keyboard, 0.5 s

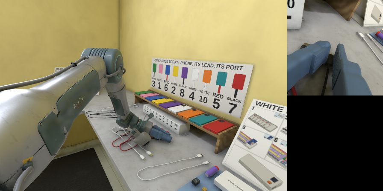R 144 407 623, 93 31 -21, -19 -12 -98, 10. Base. Camera 426, 1 28 96, 100 -4 0

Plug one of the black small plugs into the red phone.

> r16 x1
